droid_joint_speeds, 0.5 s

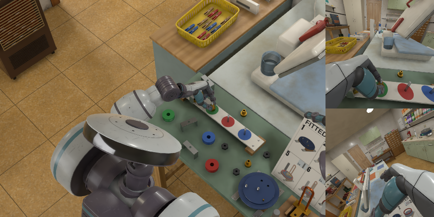R joints 58 75 -7 131 -110 62 -77, 618 -284 1386, 43 77 -47, 87 -50 -2, 119, tips 21 -14 152, 30 130 154, 6 130 155. L joints 28 35 -12 110 39 -58 48, 697 235 862, 15 -56 -82, -97 -25 0, 1, tips 22 -44 152, 25 -73 155, 9 -56 79. Torso joints 504. Camera -258 -520 2547, 39 44 -81, 68 -73 -6

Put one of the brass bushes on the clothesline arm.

[0.00, 0.00, 0.00, 0.00, 0.00, 0.00, 0.00, 0.00, 0.000, 0.000, 0.000, 0.000, 0.000, 0.000, 0.000, 0.000, 0.000, 0.00, 0.00, 0.00, 0.00, 0.00, 0.01, 0.00, 1.00, 0.000, 0.000, 0.000, 0.000, 0.000, 0.000, 0.000, 0.000, 0.000, 0.000]
